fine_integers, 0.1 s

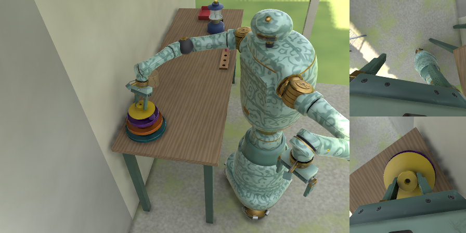R 681 -209 174, 27 22 -94, 63 -78 0, 47. L 268 546 319, 0 0 -100, 29 -96 0, 110. Base. Camera 746 980 1246, -14 -69 -71, -95 30 -10
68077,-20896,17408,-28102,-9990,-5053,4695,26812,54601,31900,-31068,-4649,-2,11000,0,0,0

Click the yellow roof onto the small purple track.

68060,-20959,17651,-28103,-9989,-5046,6995,26790,54628,31878,-31068,-4648,-6,11000,10,13,2
